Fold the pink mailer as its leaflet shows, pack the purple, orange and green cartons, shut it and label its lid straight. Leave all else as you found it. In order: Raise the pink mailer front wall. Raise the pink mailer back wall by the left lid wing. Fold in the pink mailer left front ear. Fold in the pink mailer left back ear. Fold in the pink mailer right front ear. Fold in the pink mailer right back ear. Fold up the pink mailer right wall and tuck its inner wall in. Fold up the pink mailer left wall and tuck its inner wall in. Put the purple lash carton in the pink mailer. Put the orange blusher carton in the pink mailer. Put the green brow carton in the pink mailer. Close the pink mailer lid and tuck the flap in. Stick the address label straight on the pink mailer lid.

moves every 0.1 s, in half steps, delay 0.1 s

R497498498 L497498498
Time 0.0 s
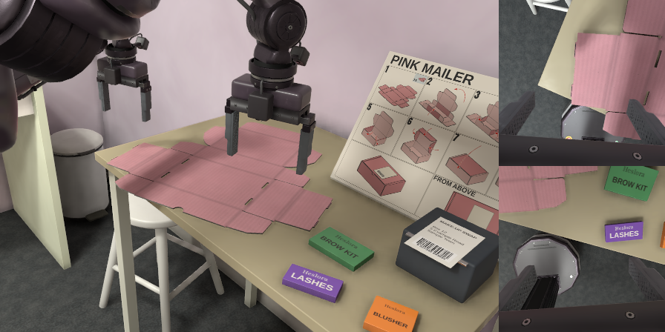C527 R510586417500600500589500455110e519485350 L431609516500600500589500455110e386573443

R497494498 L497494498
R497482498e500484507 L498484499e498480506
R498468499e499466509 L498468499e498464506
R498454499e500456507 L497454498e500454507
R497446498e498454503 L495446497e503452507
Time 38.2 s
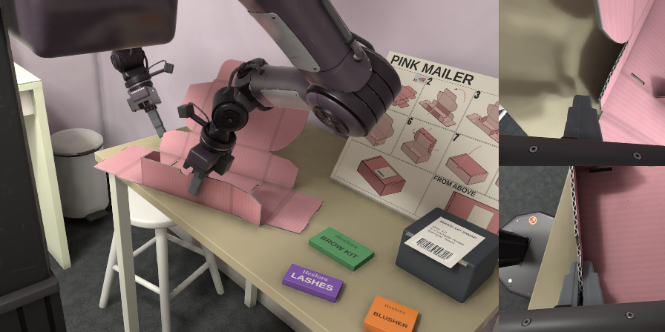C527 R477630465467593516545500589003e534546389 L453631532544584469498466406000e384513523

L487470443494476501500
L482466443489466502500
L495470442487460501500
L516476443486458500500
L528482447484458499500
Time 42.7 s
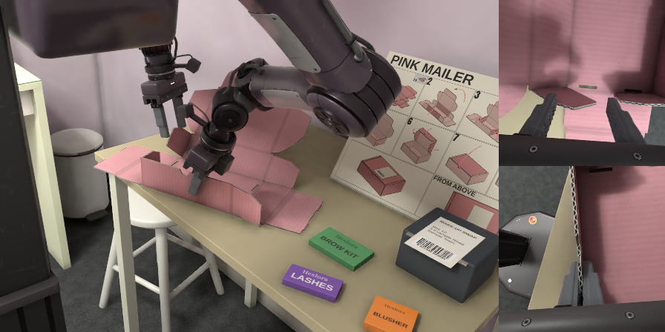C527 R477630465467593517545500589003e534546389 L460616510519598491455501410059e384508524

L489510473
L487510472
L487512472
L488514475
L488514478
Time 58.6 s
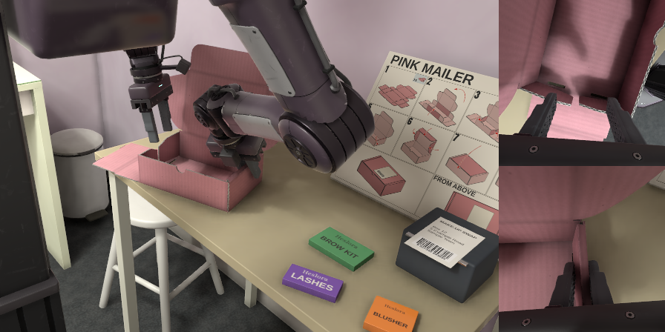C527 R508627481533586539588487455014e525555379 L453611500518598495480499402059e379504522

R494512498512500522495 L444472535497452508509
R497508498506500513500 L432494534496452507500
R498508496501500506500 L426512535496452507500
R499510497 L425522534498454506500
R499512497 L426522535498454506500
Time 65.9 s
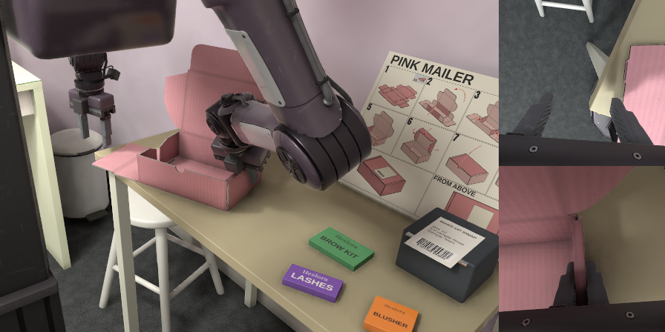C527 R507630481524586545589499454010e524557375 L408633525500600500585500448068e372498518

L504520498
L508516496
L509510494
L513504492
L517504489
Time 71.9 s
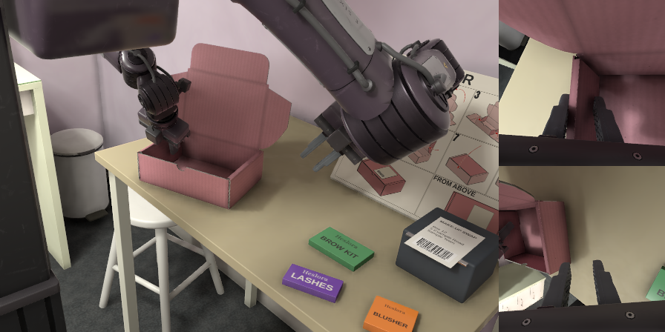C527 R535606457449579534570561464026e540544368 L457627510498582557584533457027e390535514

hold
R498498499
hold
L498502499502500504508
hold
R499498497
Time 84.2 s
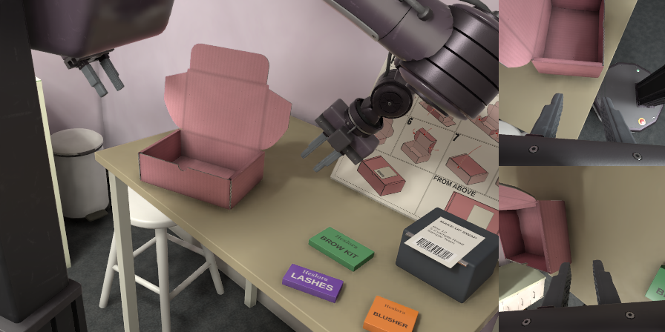C527 R535605457449579534570561464026e553529365 L427592507555579472454500411044e334505486

R499504444500502481540
R496502440500502481540e511432454
R497502450500502486540e518426473
R501502455500504486540e522416488
R496502462500502486540e531396508
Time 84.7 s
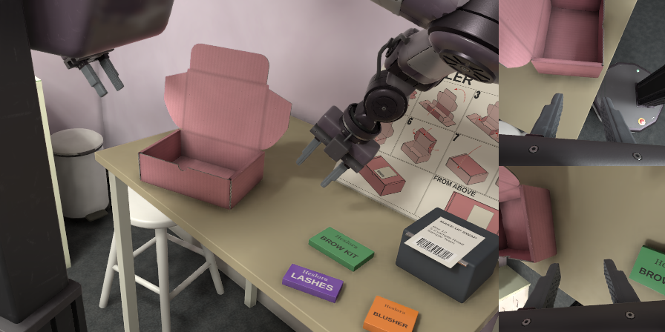C527 R535606446460585534577552463058e555515355 L427592507555579472454500411044e334505486

R491504463500500486537e542374549
R494504443500502481500e535360571 Le502502501
R497504417500504474500
R500504402501506469500
R496506394501506465500
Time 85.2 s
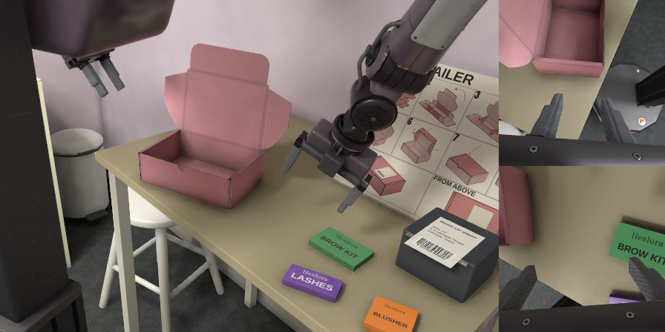C527 R534608432476591534584537461110e563482367 L427592508555579472454500411044e334505486

R497514395501506462500
R497530402500504464500
R497544421499504466500
R499552454499504473500
R500544478499504483500
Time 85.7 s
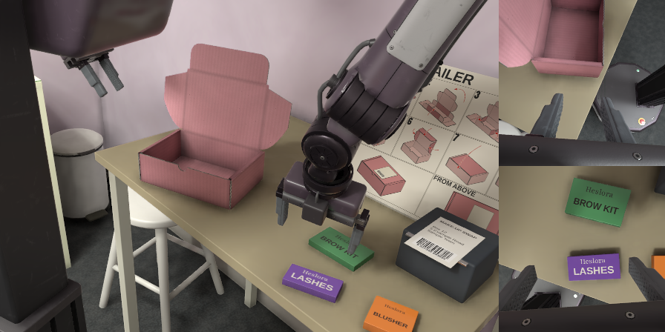C527 R533614406508594534590508457110e563484365 L427592507555579472454500411044e334505486

R499522494501502491500
R498504499
hold
hold
hold
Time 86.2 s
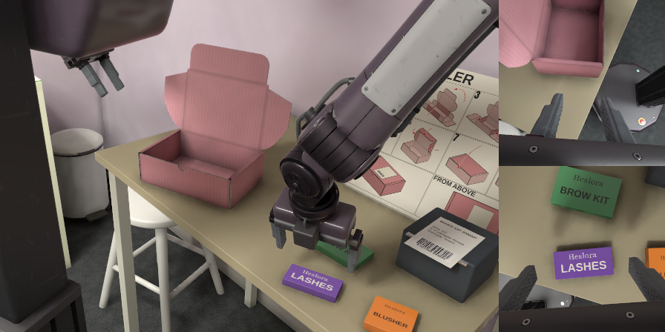C527 R533620403517593534590500456110e561493359 L427592507555579472454500411044e334505486

R498500499500500500500
R497500501
hold
hold
hold
R501522498500498500497
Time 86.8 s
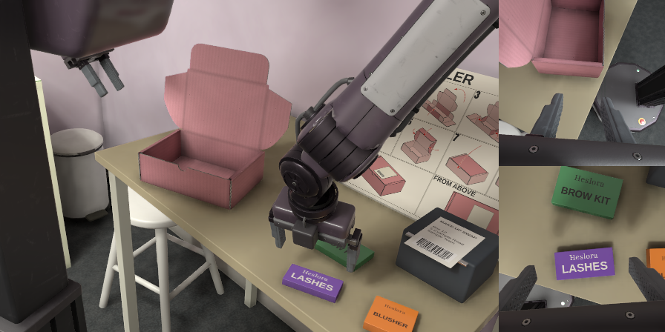C527 R533620403517593534590500456110e561494359 L427592507555579472454500411044e334505486

R502546497
R502560497
R501562496
R499546497500500500497
R500524500
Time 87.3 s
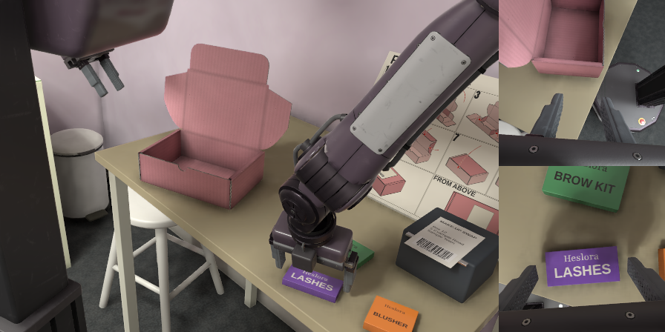C527 R533634403516593534590500456104e556507352 L427592507555579472454500411044e334505486

R500508500500498500497
R498502499
R498500499500500500497
hold
R499500497500500500497
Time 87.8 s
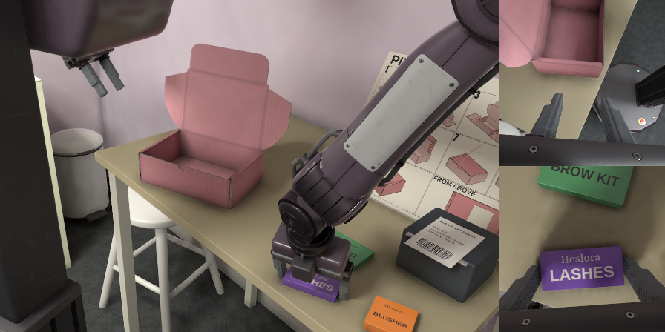C527 R533636403516593534590500457098e555508351 L427592507555579472454500411044e334505486

hold
R498500499500500500497
hold
R498496499500500500497
R499484497
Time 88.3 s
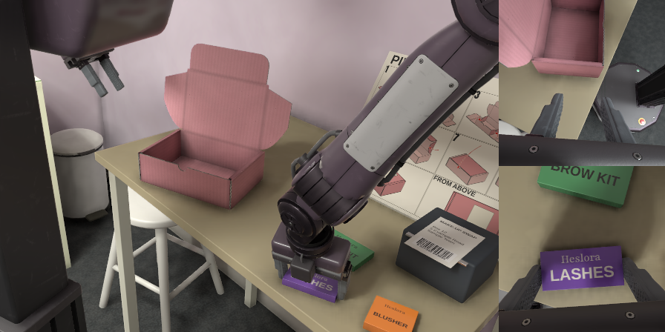C527 R533636403516593534590500457093e555508351 L427592507555579472454500411044e334505486

R501466498
R498434499
R498406503
R496400524500502500500
R493410548
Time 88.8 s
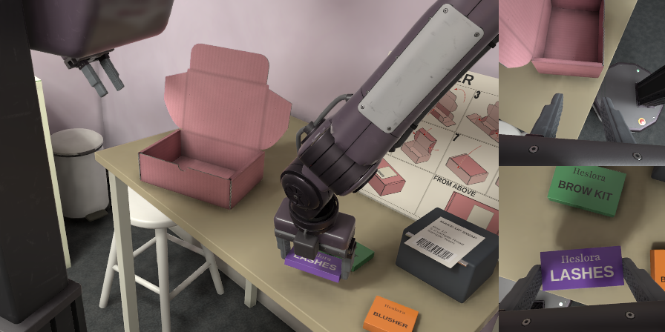C527 R533619404516593534590500457092e562490361 L427592507555579472454500411044e334505486

R487440575
R485470595
R484490604
R487496607
R485498607
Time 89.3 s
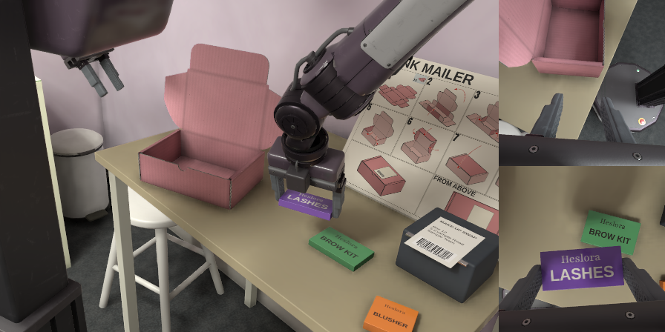C527 R530609428517593534590500456092e561498358 L427592507555579472454500411044e334505486

R478500606
R466502599500500500500
R448502593
R427502581
R412502572
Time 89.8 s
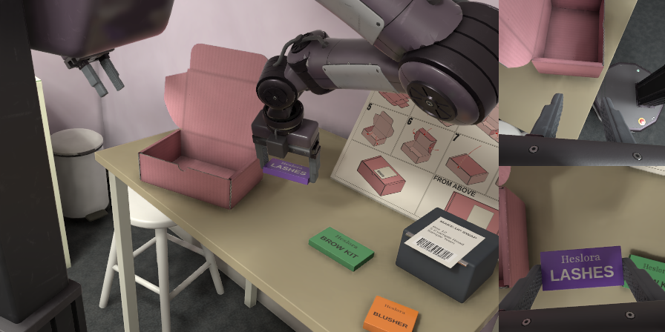C527 R523609454517593534589500455092e549532361 L427592507555579472454500411044e334505486

R405504560
R401504552
R400504547
R400506547
R402506548
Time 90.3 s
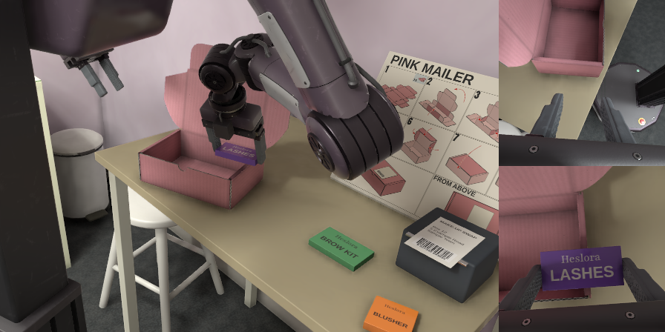C527 R498610471517593533589499455092e532555379 L426592507555579472454500411044e334505486

R408508545
R428518534
R454524520
R478516507
hold
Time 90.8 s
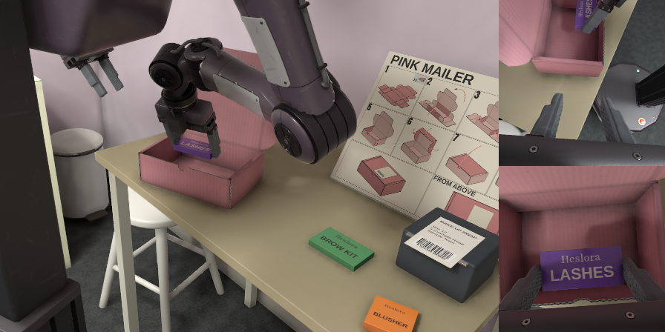C527 R476614482518593533589499455092e524560398 L426592508555579472454500411044e334505486

hold
hold
hold
R501500498
hold
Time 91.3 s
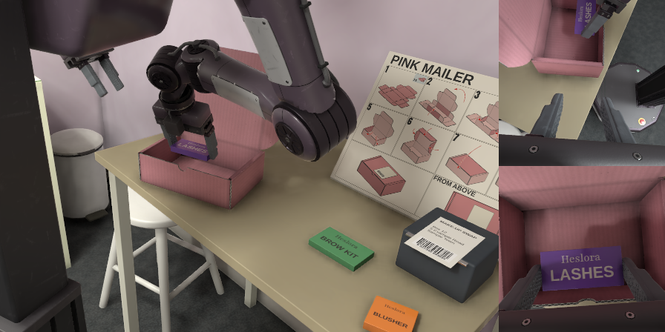C527 R475615482517593534589500455092e525560399 L427592507555579472454500411044e334505486

R502500497
R503500495
hold
hold
hold
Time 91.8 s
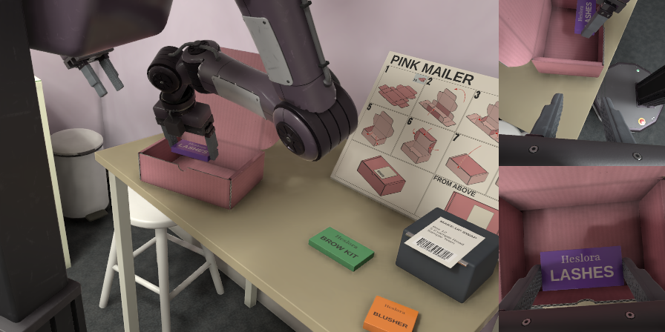C527 R476615482517593534589500455092e525560399 L427592507555579472454500411044e334505486

R501514498
R501532498
R501552498e522482536
R501564498e521480540
R503564499e515484536
